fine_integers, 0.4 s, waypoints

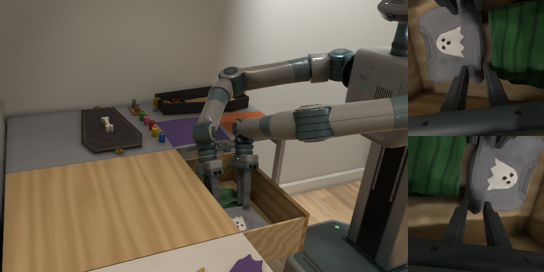R 674 -65 647, -2 44 -90, -1 90 44, 28. L 561 -66 647, 15 44 -89, 0 -90 -44, 28. Base. Camera 1188 907 1423, -39 -82 -42, -91 40 6
67428,-6461,64668,145,-30469,-7011,2779,56112,-6576,64724,-26774,448,-2077,2756,0,0,0

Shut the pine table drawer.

66973,-8634,76281,1316,-31149,-3413,2779,55367,-5090,76777,-29314,-834,-2463,2756,-2,-3,0
